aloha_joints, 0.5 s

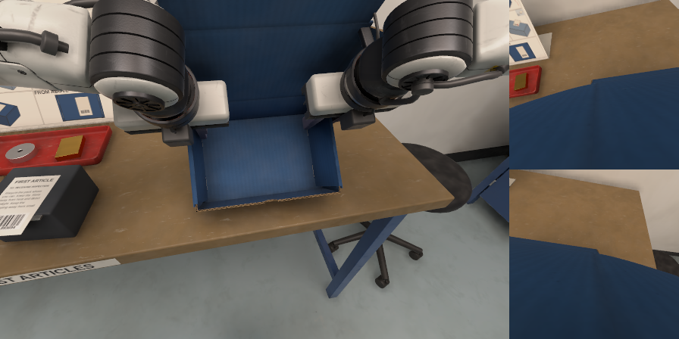R joints 119 48 -107 125 -112 73 -101, 520 -171 113, 66 2 -75, 5 -100 2, 27. L joints 114 25 -99 118 69 -86 97, 507 70 114, 66 5 -75, 6 -100 -2, 27. Torso joints 205. Base. Head -6 46. Camera 149 -8 375, 69 -7 -72, -10 -99 0
[1.995, 0.437, -1.729, 2.051, 1.204, -1.500, 1.690, 0.21, 2.084, 0.830, -1.863, 2.182, -1.948, 1.277, -1.764, 0.21, 0.205, 0.000, 0.000, 0.000, -0.105, 0.803]

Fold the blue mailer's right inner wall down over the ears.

[2.006, 0.306, -1.698, 1.798, 1.444, -1.613, 1.466, 0.16, 2.118, 0.641, -1.845, 1.969, -1.695, 1.441, -1.931, 0.17, 0.205, 0.000, 0.000, 0.000, -0.108, 0.802]
